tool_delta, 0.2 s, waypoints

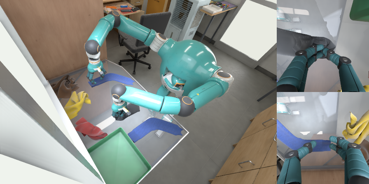R -183 639 585, 0 100 1, -76 0 -64, 34, tips 0 -26 145, 12 25 147, -12 25 146. L -26 713 384, 2 100 3, -74 4 -67, 0, tips 0 8 147, 12 -6 147, -12 -6 147. Base. Camera 1574, 9 78 62, 99 -12 0

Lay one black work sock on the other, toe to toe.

R500501500500500500501t500500500i500500500m500500500 L501501504500500500500t500473484i500518490m500519490
